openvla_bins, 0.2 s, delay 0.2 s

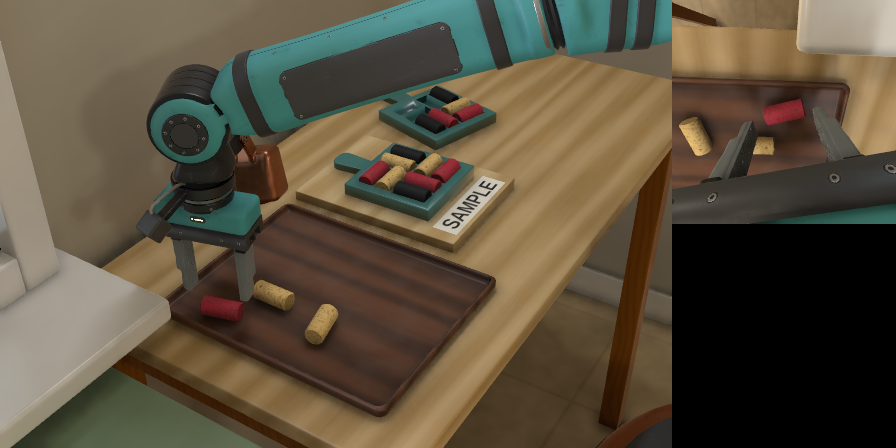R -139 69 1087, 4 82 57, -94 -16 29, 62. Camera 729, -4 -82 -57

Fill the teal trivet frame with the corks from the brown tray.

128 128 128 128 128 128 144
